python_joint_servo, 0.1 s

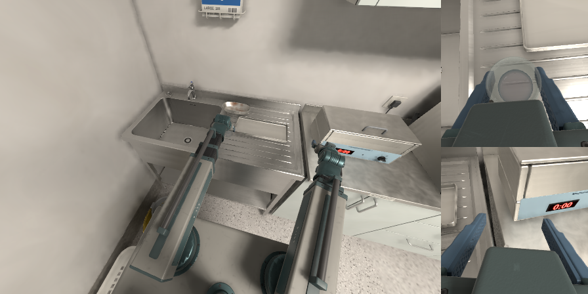R joints 18 5 5 0 -30 0, 637 -360 162, 82 -27 -50, -31 -95 0, 80. L joints -2 43 54 -1 -52 2, 696 145 95, 62 -1 -78, -2 -100 1, 57. Torso joints 687. Camera 35 20 738, 61 17 -77, 26 -97 0
right.servo_j([0.314, 0.005, 0.005, 0.003, -0.522, -0.002])
right.gripper.move(0.080)
left.servo_j([-0.042, 0.043, 0.054, -0.015, -0.899, 0.033])
left.gripper.move(0.057)
torso.move(0.687)

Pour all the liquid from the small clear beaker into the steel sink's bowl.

right.servo_j([0.314, 0.005, 0.005, 0.001, -0.522, 0.000])
left.servo_j([0.022, 0.053, 0.064, -0.130, -0.912, 0.206])
left.gripper.move(0.053)
